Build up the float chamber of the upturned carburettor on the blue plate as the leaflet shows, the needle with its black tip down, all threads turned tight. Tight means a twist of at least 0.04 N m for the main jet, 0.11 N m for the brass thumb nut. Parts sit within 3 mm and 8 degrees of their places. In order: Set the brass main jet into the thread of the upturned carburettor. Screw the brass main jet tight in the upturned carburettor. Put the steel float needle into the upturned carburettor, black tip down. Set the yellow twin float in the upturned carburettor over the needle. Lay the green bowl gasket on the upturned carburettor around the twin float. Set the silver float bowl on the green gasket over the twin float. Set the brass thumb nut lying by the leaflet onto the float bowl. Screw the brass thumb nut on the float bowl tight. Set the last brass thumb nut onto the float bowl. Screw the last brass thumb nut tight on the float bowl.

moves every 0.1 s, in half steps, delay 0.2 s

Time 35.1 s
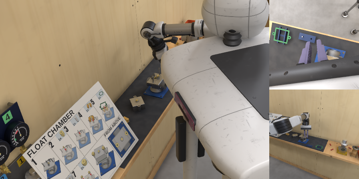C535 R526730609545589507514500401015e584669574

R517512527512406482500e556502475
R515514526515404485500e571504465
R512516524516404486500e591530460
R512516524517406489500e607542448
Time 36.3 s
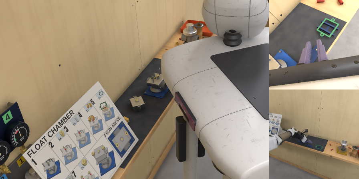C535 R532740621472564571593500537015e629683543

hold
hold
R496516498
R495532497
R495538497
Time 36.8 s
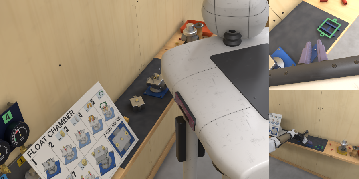C535 R532741621471564571592500538015e629684543

R498528499
R498516499
R500506500
hold
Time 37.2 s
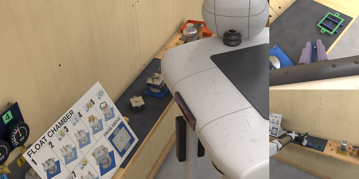C535 R531747621471564571592500538015e629689545

R500500500500500500485
hold
R500500500
hold
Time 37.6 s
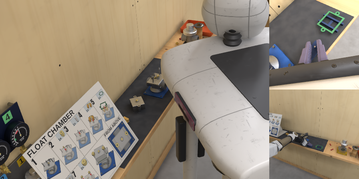C535 R531748621471564571592500538005e629689545

hold
hold
R500484500
R499466497500498500500
R489440487500488500500
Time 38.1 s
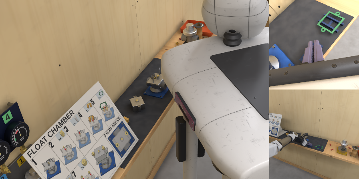C535 R531747621471564571592500538003e629688545

R474426473500474500500
R455422456500460500500e500430462
R438430442499448502500e504456466
R424442435499440502500e507490483
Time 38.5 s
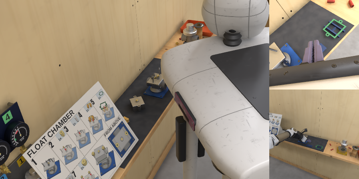C535 R527734616460565565585499552003e629675539

R417452435499438502500e502510505
R411470446499444502500
R413486463499454502500
R432502482500470500500
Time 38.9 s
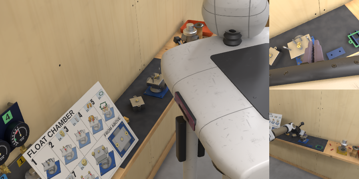C535 R511724603438564544558500581003e629675539

R455508499500486500500
R478508502
hold
R500500500
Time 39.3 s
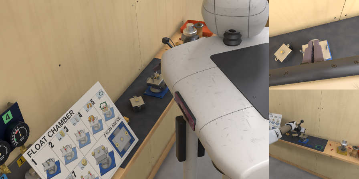C535 R501724601432565535546500589003e624677547

hold
R500502500
R499512497
R497522494
R496524495
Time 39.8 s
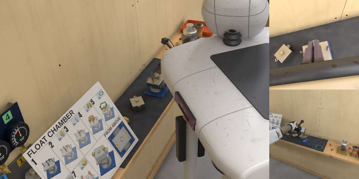C535 R501726601432564536547500589003e624677547

R499520497
R500516500
R500512500500500500510
R500508500
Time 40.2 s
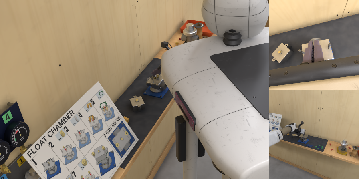C535 R501730600432564535546500589003e624678548

hold
hold
hold
hold
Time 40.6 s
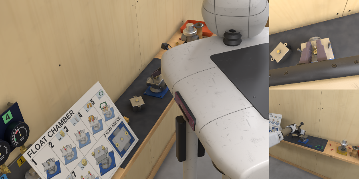C535 R501730600432564535547500589013e624679549

R500482500
R497464496
R482454479
R461456454500500500540
R436474428500500500540e467478528
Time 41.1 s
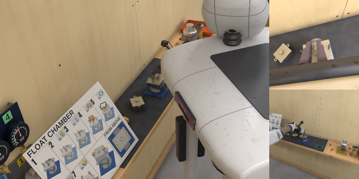C535 R500725599432564536547500588013e624676548

R422496409499500497540e452504556
R415516400491504486540e419500584
R418524398483510473539e379486601
R425530399473516456500e336474605
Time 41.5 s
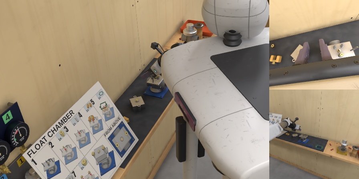C535 R486723582435568535547500588042e613673558

R432536398464520445500e303462590
R437538401458520439500e290488576
R442540401455520440500e295528561
R446544406459518449500e320544540
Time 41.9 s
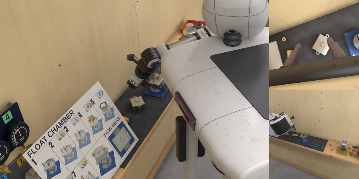C535 R472730562468592523559501581066e576668576

R452546420467514460500
R467542446479510475500
R481534472489504487500
R492520489496502495500
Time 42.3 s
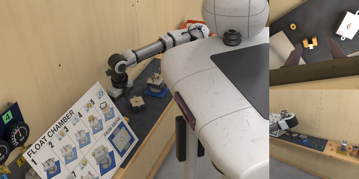C535 R463739546498600502567500574066e546675581

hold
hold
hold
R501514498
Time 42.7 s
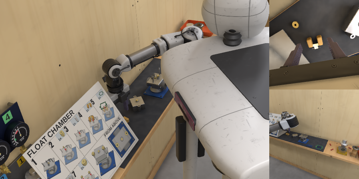C535 R462741544500600500568500574066e544677581

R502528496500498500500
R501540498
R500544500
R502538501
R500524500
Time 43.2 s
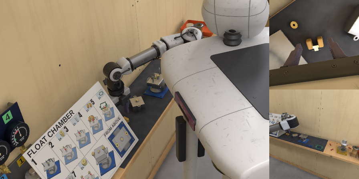C535 R462747544501600500567500574066e543680582

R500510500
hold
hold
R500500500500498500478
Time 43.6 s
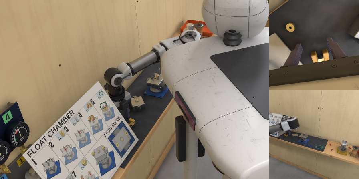C535 R462752544500600500567500574066e543681582

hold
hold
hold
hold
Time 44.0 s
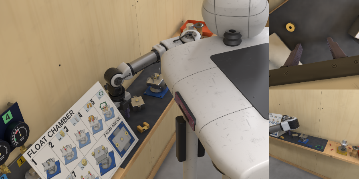C535 R462752544500600500566500575057e543681582

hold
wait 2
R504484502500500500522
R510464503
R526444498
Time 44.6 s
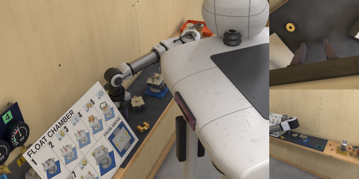C535 R462751544500600500566500575044e543681582

R542438489
R561450476
R570474462
R560490464
